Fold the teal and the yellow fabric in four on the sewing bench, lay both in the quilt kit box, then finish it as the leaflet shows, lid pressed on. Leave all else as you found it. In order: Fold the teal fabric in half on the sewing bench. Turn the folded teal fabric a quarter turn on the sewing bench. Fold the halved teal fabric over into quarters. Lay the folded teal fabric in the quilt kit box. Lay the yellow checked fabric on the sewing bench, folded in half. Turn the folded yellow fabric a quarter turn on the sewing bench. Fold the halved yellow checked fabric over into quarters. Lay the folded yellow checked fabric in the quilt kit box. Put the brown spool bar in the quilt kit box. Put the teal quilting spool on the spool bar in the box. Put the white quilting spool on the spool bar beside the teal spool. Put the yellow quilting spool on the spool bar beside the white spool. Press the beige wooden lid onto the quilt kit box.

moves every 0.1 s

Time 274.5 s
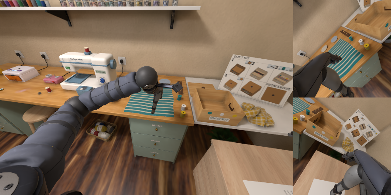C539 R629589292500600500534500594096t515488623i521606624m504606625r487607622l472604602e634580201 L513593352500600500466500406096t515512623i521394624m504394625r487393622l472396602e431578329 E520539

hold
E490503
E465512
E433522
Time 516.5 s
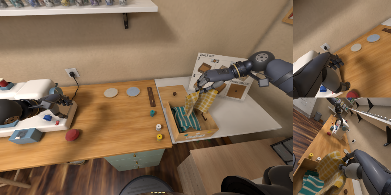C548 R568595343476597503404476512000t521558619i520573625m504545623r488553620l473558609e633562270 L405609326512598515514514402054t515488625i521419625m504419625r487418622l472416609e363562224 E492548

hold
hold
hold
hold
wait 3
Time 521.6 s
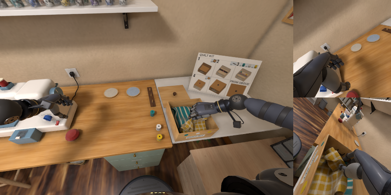C548 R571640334486598514402484510000t521558619i520573625m504545623r488553620l473558609e635566265 L405609326512598515514514402054t515488625i521419625m504419625r487418622l472416609e363562224 E492548

R497519524509501498500
R497518522509500498500
R496517522509501498500
R496516521509501498500
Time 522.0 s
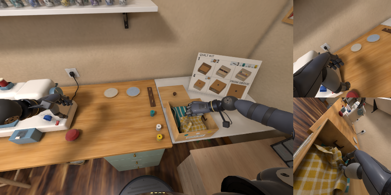C548 R569648344489596526401486509000t521558619i520573625m504545623r488553620l473558609e632572270 L405609326512598515514514402054t515488625i521419625m504419625r487418622l472416609e363562224 E492548

R496515520508501498500
R496512518508501499500
R497507511
R499502504502500499500
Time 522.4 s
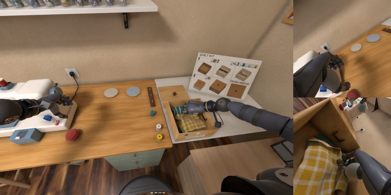C548 R568654353491593537401487509000t522558619i520573625m504545623r488553620l473558609e629578273 L405609326512598515514514402054t515488625i521419625m504419625r487418622l472416609e363562224 E492548

hold
hold
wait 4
Rt497510493i500486497m500499498r500502500l500502500
Rt495491502i500490499m500510501r499508501l499506500
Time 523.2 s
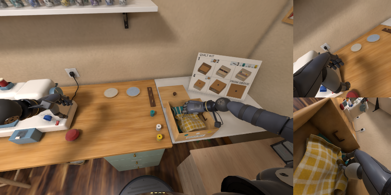C548 R568654353492592537401487509000t521558619i520573625m504545623r488555620l473559609e629578273 L405609326512598515514514402054t515488625i521419625m504419625r487418622l472416609e363562224 E492548

Rt494475505i501493500m500520502r499513501l499510500
Rt494472505i501495500m500518502r500510501l500509500
Rt493469504m500517501r500507500
Rm500510501r500503500
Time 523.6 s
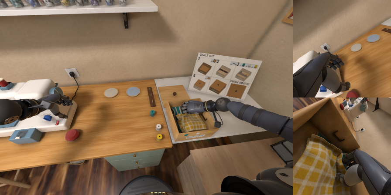C548 R568654353492592537401487509020t516531624i521567625m504564624r488566621l472569609e629578273 L405609326512598515514514402054t515488625i521419625m504419625r487418622l472416609e363562224 E492548

Rt499494501m500504501
Rt501500500i500503500m500502500r500503500l500503500
R500493500
R499484501498500500500t501500500m500501500r500503500l500503500
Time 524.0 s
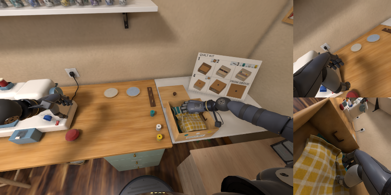C548 R568652353492592537401487509031t515524624i521569625m504570625r488570621l473572609e629577273 L405609326512598515514514402054t515488625i521419625m504419625r487418622l472416609e362562224 E492548

R499476503497500500500t500498500i500503500m500502500r500503500l500503500
R498474502496500499500
R496468501494498499500t500496500i500504500m500504500r500503500l500503500
R494461500490497498500t500498500i500502500m500502500e500486508
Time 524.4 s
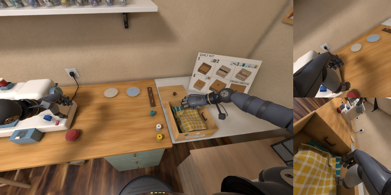C548 R566640354492595530401489508037t515521624i521573625m504573625r487573621l473575609e630573274 L405609326512598515514514402054t515488625i521419625m504419625r487418622l472416609e362562224 E492548

R494460499489497498500t500497500i500503500m500503500r500503500l500503500
R495465499490497498500
R497478499493498499500t500498500
R499490500l500501500
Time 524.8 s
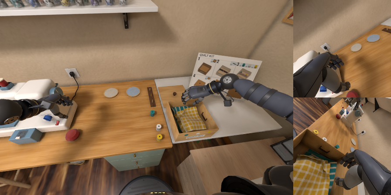C548 R565627353494598517400493506041t515519624i521575625m504575625r487576621l472577609e629570278 L405609326512598515514514402054t515488625i521419625m504419625r487418622l472416609e363562224 E492548

hold
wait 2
Rt500498500i499503501m500499500
Rt500491501i498511502m500486492r500492498l500497500
Rt500480501i496521501m501475477r501477484l503482495
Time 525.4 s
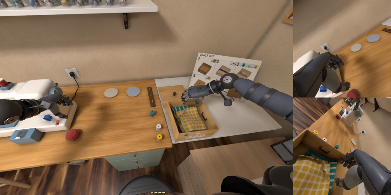C548 R565627353494598517400493506044t515516625i520580626m504571623r487574621l472577609e629570278 L405609326512598515514514402054t515488625i521419625m504419625r487418622l472416609e363562224 E492548

Rt500475500i495522499m502472460r502465460l506466479
Rt500478498i496518497m502485462r502475453l506466458
Ri498510497m501494475r501490464l503482460
Rl501495476
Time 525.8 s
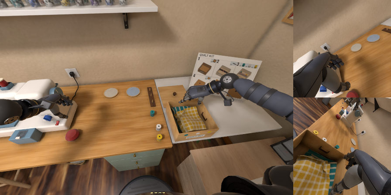C548 R565627353494598517400493506070t515489623i515604624m506544579r490540572l479538570e629570278 L405609326512598515514514402054t515488625i521419625m504419625r487418622l472416609e363562224 E492548

Rm500499496l501500493
Rr500500498l501500498
Rl500500498 B500500505
Rl500500498 B501500516
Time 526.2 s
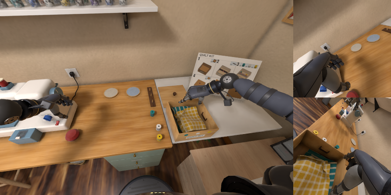C548 R565627353494598517400493506071t515488623i515604624m506543575r490540566l479538562e629570278 L405609326512598515514514402054t515488625i521419625m504419625r487418622l472416609e362562224 E492548

Rl500500498 B502500532
R498500501 L498500500 B502500547
R497500501l500501499 B502500560
L498500499 B503500568
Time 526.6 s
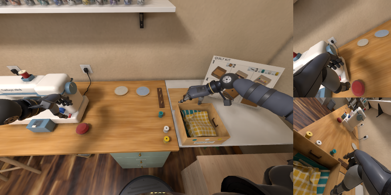C548 R564628353494598517400492506071t515488623i515604624m506543575r490540566l479538560e627570281 L405609326511598515514513402054t515488625i521419625m504419625r487418622l472416609e362562221 E492548

L499500498 B504500572
B504500572
B503500568
R500500500 B503500561
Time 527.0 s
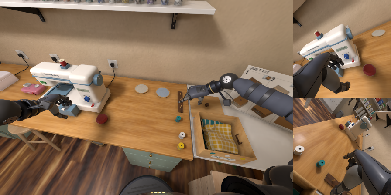C548 R564627353494598517400493506071t515488623i515604624m506543575r490540566l478539560e629570278 L405609326512598515514513402054t515488625i521419625m504419625r487418622l472416609e363561224 E492548

B502500550
L501499500 B502500536
B501500520
R502500499 L502499501
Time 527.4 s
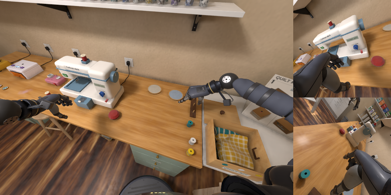C548 R564627353494598517400493506071t515488623i515604624m506543575r490540566l478539560e629570278 L405609326512598515514514402054t515488625i521419625m504419625r487418622l472416609e363562224 E492548

R503500499 L502500501
hold
hold
hold
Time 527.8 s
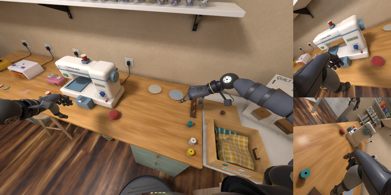C548 R565627353494598517400493506071t515488623i515604624m506543575r490540566l478539560e629570278 L405609326512598515514514402054t515488625i521419625m504419625r487418622l472416609e362562224 E492548

R500500501t501503501i500499500
R504500504499501500500
R508500507498502500500t500505502i499497501
R510500509498503499500
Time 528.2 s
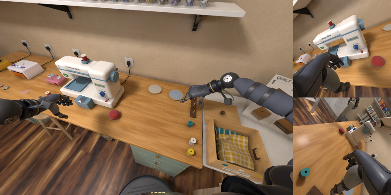C548 R566628354494599516401493508066t515491624i515599626m506543575r490540566l478539560e628570279 L405609326512598515514514402054t515488625i521419625m504419625r487418622l472416609e362562224 E492548

R510500509498503499500t500505501i500499500
R510500509498503500500t500508502i500495501m500500499r500500499l501500499
R509501508498503500500t500502500i500499500r501500500l501500500
R509501508498503499500t500501499i500498499
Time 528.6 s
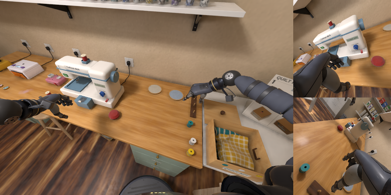C548 R570628358495599514401493512058t515497626i515596626m506543574r490540566l479539560e627571280 L405609326512598515514514402054t515488625i521419625m504419625r487418622l472416609e363562224 E492548

R509502508498503499500i500498499r500500501
R509503508498503499500t500502499i500497499m500500501
R508503508498503499500t500504500i500495500
R508503508498503500500t500506500i500496499
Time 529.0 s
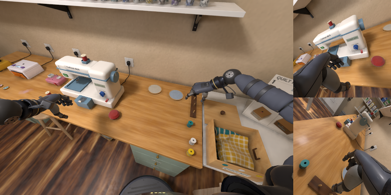C548 R574629361497599510402495517054t515499624i515593625m506543574r490540566l479539560e626571282 L405609326512598515514514402054t515488625i521419625m504419625r487418622l472416609e363562224 E492548

R508504508498503500500t500505499i500494495
R508504508498503499500t500505497
R507504507498503499500t500506493i500496493
R507505506498503499500t500504493i500498495
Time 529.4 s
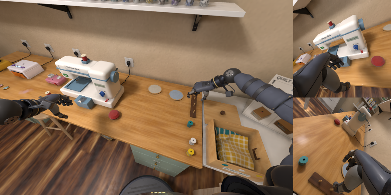C548 R578631364498600507402497521043t515506621i515586620m506543575r490540566l479539560e624573285 L405609326512598515514514402054t515488625i521419625m504419625r487418622l472416609e362562224 E492548

R508507507498503500500t500503494i500496493
R512513511498504500500t500504498i500497500m500500499
R516521515498504499500t500510498i501492499m500500497r500501498l500500498
R518532516497503499500t500505492i500497494m500501500r500501500l500500499
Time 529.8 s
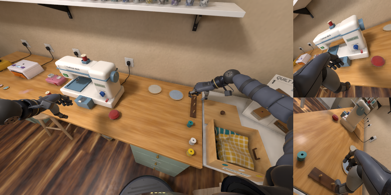C548 R583636369499600504404498527034t515513616i515580616m506543573r490540566l479539560e621575288 L405609326512598515514514402054t515488625i521419625m504419625r487418622l472416609e363562224 E492548

R517539516497504499500t500504499i501495498m500500499r500500499l500500499
R514537513498504499500t500495499i500503496m500500501r500500501l500500501
R510529509499503499500t500499500i500500499
R505517504t500509497i501492497m500500499r500500498l500500499
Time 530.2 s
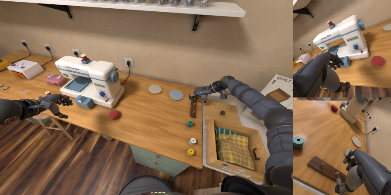C548 R589651374500600500405499531032t516514613i516578610m506544574r490540566l479539559e613582294 L405609326512598515514514402054t515488625i521419625m504419625r487418622l472416609e362562224 E492548

Rt500502498i500499500m500500501r500499500l501500500
Rt500507498i501494498m500500499r500500498l500500499
Rt501496496i500505498m500500501r500500501l500500501
R500502500
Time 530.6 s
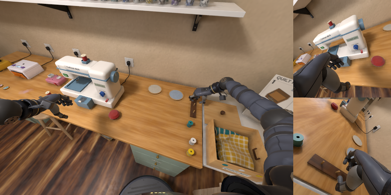C548 R589653375500600501405500532023t516520609i517573609m506544573r490540565l479539559e612583295 L405609326512598515514514402054t515488625i521419625m504419625r487418622l472416609e363562224 E492548

R501512501t500496498e495502506
R501523502
R501526503500500500500
R500524502
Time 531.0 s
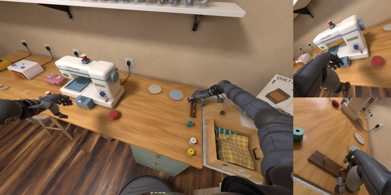C548 R589659375500600500405500532030t516516607i516578608m506544574r490540566l478539560e608586298 L405609326512598515514514402054t515488625i521419625m504419625r487418622l472416609e362562224 E492548

R500519501
R500516500
R500509500
R500503500
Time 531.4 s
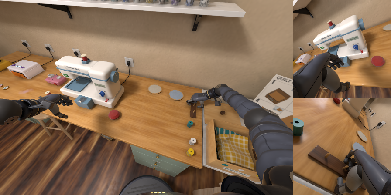C548 R589666376500600500405500532030t516516607i516578608m506544574r490540566l478539560e604589300 L405609326512598515514514402054t515488625i521419625m504419625r487418622l472416609e363562225 E492548

Rt501507499i501492500
Ri501490500
Ri500495500
Rt500498500i499500500
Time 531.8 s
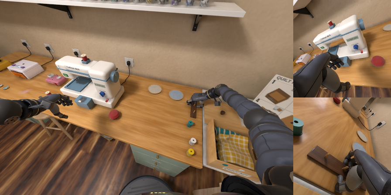C548 R589666376500600500405500532022t517520606i517572607m506544574r490540566l478539560e604589300 L405609326512598515514514402054t515488625i521419625m504419625r487418622l472416609e363562224 E492548

Rt500502499i500497499m500500499r500500499l501500499
Rt500506498i501493498m500500497r500500497l501500497
Rt500509498i501491497
Ri501492498m500500497r500500497l501500497
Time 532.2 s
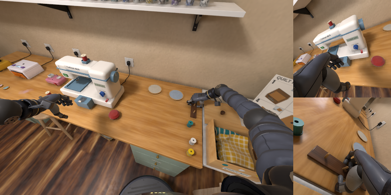C548 R589667376500600500405500532022t516521606i517572607m506544572r490540563l479539557e604589300 L405609326512598515514514402054t515488625i521419625m504419625r487418622l472416609e363562224 E492548

Rt501509498i502490498m500500497r500500497l501500498
Rm500500497l500500498
Rm500500497r500500497l500500498
hold
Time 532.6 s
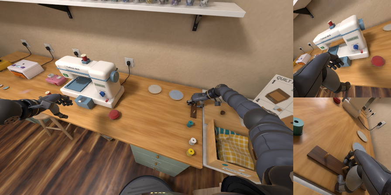C548 R589666376500600501405500532022t517521606i517571607m506544567r490540560l479539554e604589300 L405609326512598515514514402054t515488625i521419625m504419625r487418622l472416609e363562224 E492548

Rm500500497r500501497l500501498
R501501499
R500499499m500500497l500501498
R500497499m500501498r499501499
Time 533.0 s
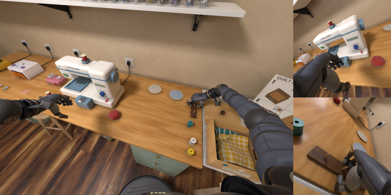C548 R589666376500600500405500532022t517521607i518571608m506544564r490541557l479540552e604589300 L405609326512598515514514402054t515488625i521419625m504419625r487418622l472416609e363562224 E492548

R500496500
R500495500
R500494500t500509497m500501499r500501499l500501499
R500494500
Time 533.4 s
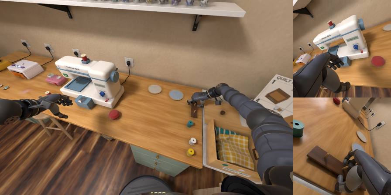C548 R589664376500600500405500532022t517521607i518571608m506545563r490542557l478541551e605588299 L405609326512598515514514402054t515488625i521419625m504419625r487418622l472416609e363562224 E492548

R500495501
R500494501
R500492500
R500484500
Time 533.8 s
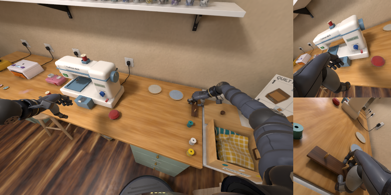C548 R589662376500600500405500532022t517521607i518571608m506545563r490542556l478542551e607587298 L405609326512598515514514402054t515488625i521419625m504419625r487418622l472416609e363562224 E492548

R500471500
R499459499
R498452497e521476490
R495452495500502500500
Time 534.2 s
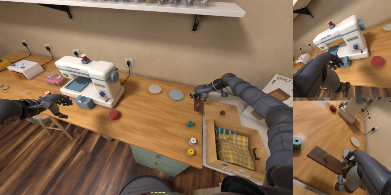C548 R589644375500600501405500532022t517521607i518571608m506545563r490542556l478542551e614580295 L405609326512598515514514402054t515488625i521419625m504419625r487418622l472416609e362562224 E492548

R491457492500506501500
R487463489500511501500
R485467487500515500500
R483469484500517500500
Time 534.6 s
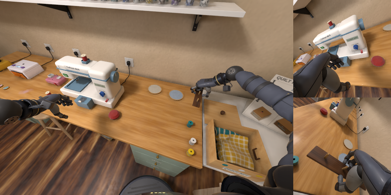C548 R584630371501600501411500545022t517521607i518571608m506545563r490542556l478542551e623572287 L405609326512598515514513402054t515488625i521419625m504419625r487418622l472416609e362562224 E492548

R480470481500518501500
R479472481500517501500
R481476483499515501500
R487483489499511501500
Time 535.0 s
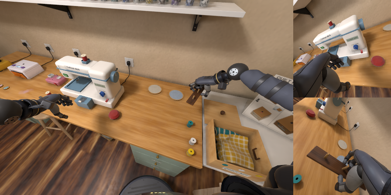C548 R576619364500600501424500565022t517521607i518571608m506545563r490542556l478542551e630565278 L405609326512598515514514402054t515488625i521419625m504419625r487418622l472416609e363562225 E492548

R494492495
hold
R500500500
hold
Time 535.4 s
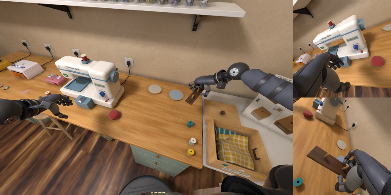C548 R574617362500600501427499569022t517521607i518571608m506545563r490542556l478542551e630564277 L405609326512598515514514402054t515488625i521419625m504419625r487418622l472416609e362562224 E492548

B500500497
B500500486
B500500470
R502500500500501500500 L502500501 B500500454
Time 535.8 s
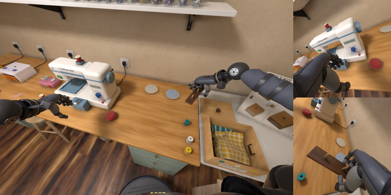C548 R574616362500600501427500569022t517521607i518571608m506545563r490542556l478542551e631564277 L405609326512598515514514402054t515488625i521419625m504419625r487418622l472416609e363562224 E492548

R503501499 B500500442
B500500433
R501500499 L501499500 B500500428
B500500427
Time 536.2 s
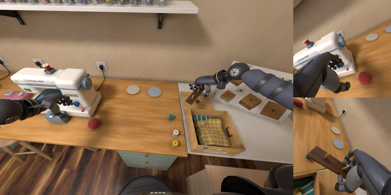C548 R575617362500600501428500569022t517521607i518571608m506545563r490542556l478542551e629564280 L406609326512598515514514402054t515488625i521419625m504419625r487418622l472416609e362563221 E492548

B500500430
B500500436
B500500446
B500500458
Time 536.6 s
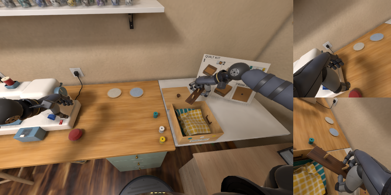C548 R575617362500600501428499569022t517521607i518571608m506545563r490542556l478542551e630564277 L406609326511598515514513402054t515488625i521419625m504419625r487418622l472416609e362563225 E492548

L498500499 B500500473
R498499500
R497499501 L498501499
Rt502509498i501490496r500501499
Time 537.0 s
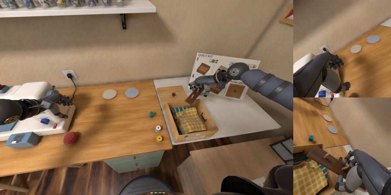C548 R574616362500600501428499569022t517521607i518571608m506545563r490542556l478542551e630564277 L405609326512598515514514402054t515488625i521419625m504419625r487418622l472416609e363562225 E492548

L499500499
hold
hold
hold
R500500500
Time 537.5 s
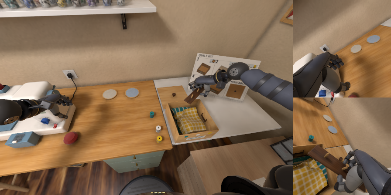C548 R574616362500600501428499569022t518521607i517571608m506545563r490543556l478542551e630564277 L405609326512598515514514402054t515488625i521419625m504419625r487418622l472416609e362562224 E492548

hold
hold
R498502491503507499500
R494503482505513499500t499510497
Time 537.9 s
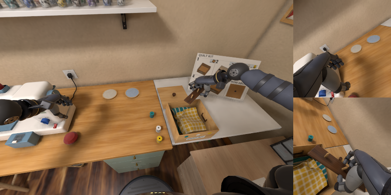C548 R574617361501600502430499572022t518521607i517571608m506545563r490543556l478542551e631564275 L405609326512598515514513402054t515488625i521419625m504419625r487418622l472416609e362562224 E492548

R492503477507516499500
R492503477507516499500
R491504477507516499500
R491505478507516500500
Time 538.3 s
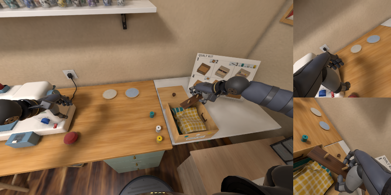C548 R571619352504599512449492585022t517521607i517571608m506545563r490543556l478542551e635560267 L405609326512598515514514402054t515488625i521419625m504419625r487418622l472416609e363562224 E492548

R492505479507516500500
R493505480507517499500
R493507483507517499500
R494509485507516499500
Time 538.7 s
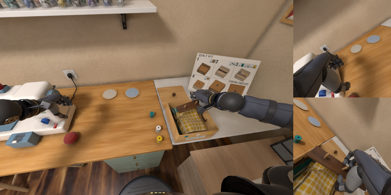C548 R568620345508598520468484593022t517521607i517571608m506545563r490543556l478542551e635560265 L405609326512598515514514402054t515488625i521419625m504419625r487418622l472416609e362562224 E492548

R495513487505512499500
R496518488503508500500
R497523491
R498523494501501500500
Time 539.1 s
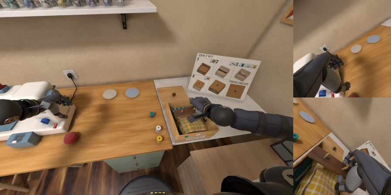C548 R566628339512596524482478596022t517521607i517571608m506545563r490543556l478542551e634565267 L405609326512598515514514402054t515488625i521419625m504419625r487418622l472416609e363562224 E492548

R499515498
R499506500
hold
hold
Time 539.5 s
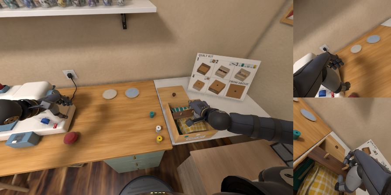C548 R566632338512596525483477596022t517521607i517571608m506545563r490543556l478542551e634567267 L405609326512598515514514402054t515488625i521419625m504419625r487418622l472416609e363562224 E492548

R502510501
R503520503501501500500
R502524502
R500521501501500501500
